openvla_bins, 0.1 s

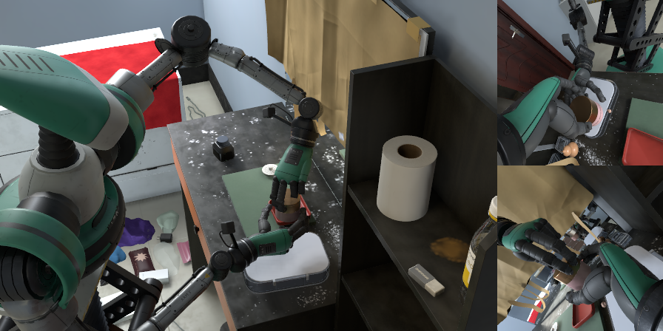R 91 111 1539, 30 -61 73, 95 15 -26, 67, tips 15 3 124, 23 87 126, 6 85 125, -10 41 66, -21 39 60. L 90 77 1522, 5 78 62, 47 -56 68, 51, tips 14 -13 124, 23 -78 125, 6 -79 125, -10 -43 56, -22 -42 51. Camera 1181, -4 -78 -62

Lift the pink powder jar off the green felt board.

128 128 128 128 128 128 154 128 129 128 128 127 128 128 127 128 128 128 128 128 128 128 128 128 128 128 128 128 96 128 128 128 128 128 128 128 128 128 128 128 128 128 128 128
